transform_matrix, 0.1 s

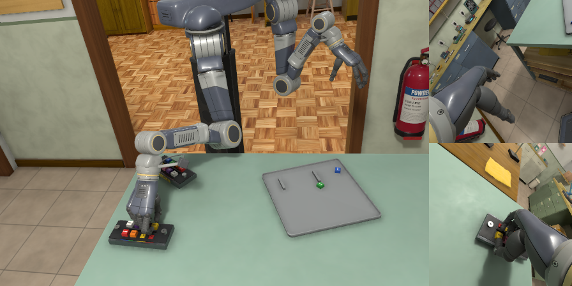R 252 -667 30, -1 -1 -100, 45 -89 1, 10, tips 17 29 107, 18 65 108, 6 43 74, -10 41 64, -22 39 58. L 371 200 138, 0 0 -100, -100 0 0, 96, tips 15 12 123, 21 -106 124, 4 -106 125, -13 -107 122, -28 -104 102. Base. Camera 940 -1014 775, -62 56 -55, 72 68 -12
right matrix: 0.892 0.453 -0.005 0.252 0.453 -0.892 -0.008 -0.667 -0.008 0.005 -1.000 0.030; gripper: 0.010; thumb: 0.017 0.029 0.107; index: 0.018 0.065 0.108; middle: 0.006 0.043 0.074; ring: -0.010 0.041 0.064; little: -0.022 0.039 0.058
left matrix: 0.000 -1.000 -0.001 0.371 -1.000 0.000 0.003 0.200 -0.003 0.001 -1.000 0.138; gripper: 0.096; thumb: 0.015 0.012 0.123; index: 0.021 -0.106 0.124; middle: 0.004 -0.106 0.125; ring: -0.013 -0.107 0.122; little: -0.028 -0.104 0.102
base: 0.000 0.000 0.000

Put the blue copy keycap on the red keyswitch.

right matrix: 0.892 0.453 -0.005 0.251 0.453 -0.892 -0.008 -0.666 -0.008 0.005 -1.000 0.032; middle: 0.007 0.043 0.074; ring: -0.010 0.040 0.066; little: -0.021 0.039 0.059
left matrix: 0.000 -1.000 -0.002 0.371 -1.000 0.000 0.003 0.200 -0.003 0.002 -1.000 0.138
